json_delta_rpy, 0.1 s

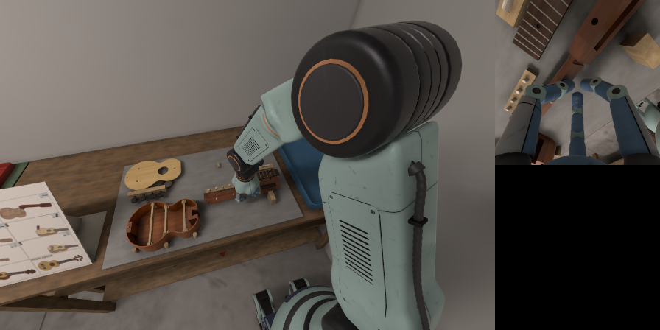R 399 101 53, 10 -4 -99, -98 -16 -9, 12, tips 0 -14 146, 12 7 147, -12 7 147. Base. Camera 47 190 667, 62 -16 -77, -26 -97 0

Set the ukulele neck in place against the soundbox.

{"arm": {"position": {"x": -0.7, "y": 0.1, "z": 1.5}, "grip": 0.19, "thumb": {"thumb_x": 0.0, "thumb_y": -8.1, "thumb_z": -0.3}, "index": {"index_x": 7.3, "index_y": 4.4, "index_z": -0.1}, "middle": {"middle_x": -7.1, "middle_y": 4.0, "middle_z": 0.0}}}
